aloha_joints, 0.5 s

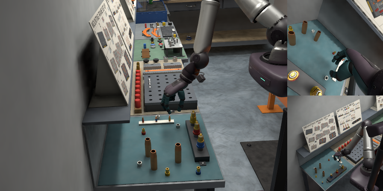R joints 46 55 34 125 12 -27 -49, 467 -48 114, 0 1 -100, 100 9 0, 28, tips 15 25 124, 24 68 126, 6 68 125, -10 40 64, -22 40 58. Torso joints 878. Base. Camera 650 1075 753, -5 -89 -45, -100 8 -6
[0.802, 0.960, 0.591, 2.184, 0.202, -0.470, -0.863, 0.29, 0.015, 0.025, 0.124, 0.024, 0.068, 0.126, 0.006, 0.068, 0.125, -0.010, 0.040, 0.064, -0.022, 0.040, 0.058, 0.878, 0.000, 0.000, 0.000]

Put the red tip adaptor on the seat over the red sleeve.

[0.514, 1.125, 0.454, 1.789, 0.473, -0.411, -0.876, 0.29, 0.015, 0.025, 0.124, 0.024, 0.068, 0.126, 0.006, 0.069, 0.125, -0.010, 0.040, 0.065, -0.021, 0.039, 0.060, 0.878, 0.000, 0.000, 0.000]
